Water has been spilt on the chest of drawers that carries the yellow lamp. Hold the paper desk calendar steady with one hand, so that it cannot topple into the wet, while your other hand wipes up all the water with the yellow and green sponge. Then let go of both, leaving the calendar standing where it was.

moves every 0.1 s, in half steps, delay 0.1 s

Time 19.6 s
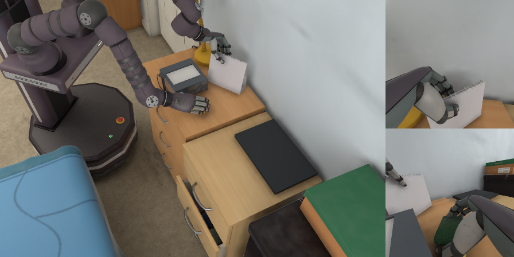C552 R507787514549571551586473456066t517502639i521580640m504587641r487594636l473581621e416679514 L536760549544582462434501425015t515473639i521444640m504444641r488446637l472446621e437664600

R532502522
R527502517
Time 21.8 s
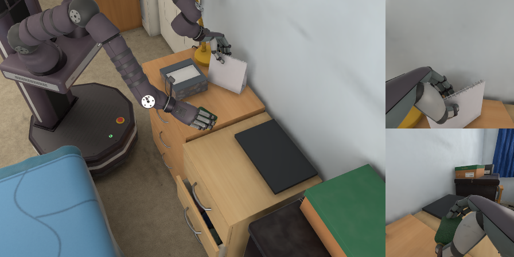C552 R513774482562571534566477429067t516502639i521580640m504587641r487594636l473580621e411673508 L536760549544582462434501425015t515473639i521444640m504444640r488446637l472446621e437664600

R504498484500504500500
R513498464500508500500
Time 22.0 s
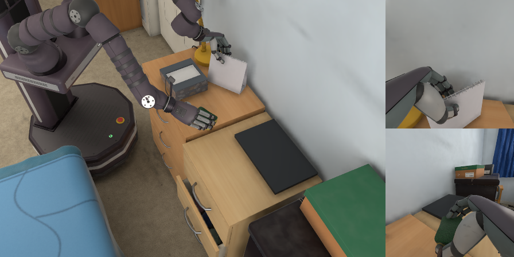C552 R513774482562571534566477428067t516502639i521580640m504587641r487594636l473580621e411673508 L536760549544582462434501425015t515473639i521444640m504444641r488446637l472446621e437664600

R521498437500512500500
R529500421500516500500
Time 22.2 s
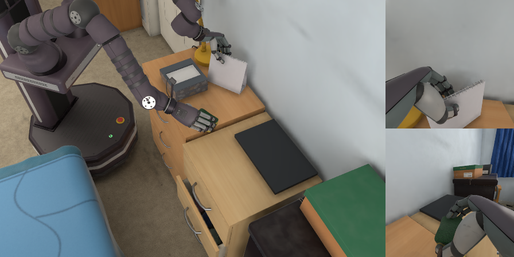C552 R515774477563571532563477426067t516502639i521580640m504587641r487594636l473580621e412675506 L536760549544582462434501425015t515473639i521444640m504444640r488446637l472446621e437664600

R535500405500522500500
R539500396500528500500
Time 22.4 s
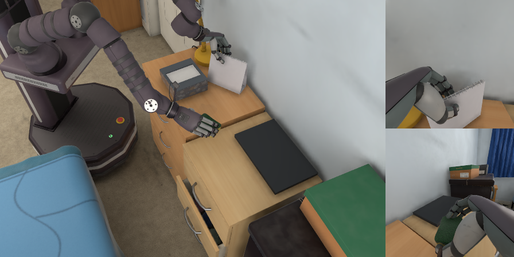C552 R518775469564571529559477423066t516502639i521580640m504587641r487594636l473580621e412678504 L536760549544582462434501425015t515473639i521444640m504444640r488446637l472446621e437664600

R541498388498530500500
R541500388498530500500
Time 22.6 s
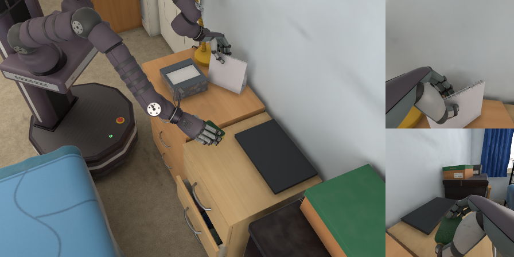C552 R522775459566571523553478418066t516502639i521580640m504587641r487594636l473580621e413682501 L536760549544582462434501425015t515473639i521444640m504444640r488446637l472446621e437664600

R541500386498528500500
R541502388500528500500
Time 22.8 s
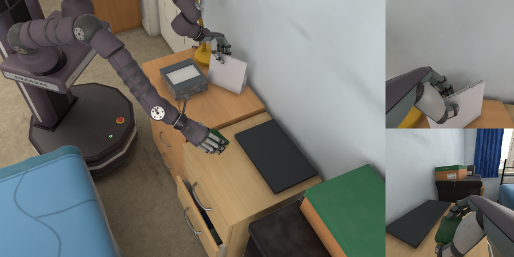C552 R526775449568571517546477414066t516502639i521580640m504587641r487594636l473580621e414687498 L536760549544582462434501425015t515473639i521444640m504444641r488446637l472446621e437664600

R539512394500522500500
R537524404498518500500
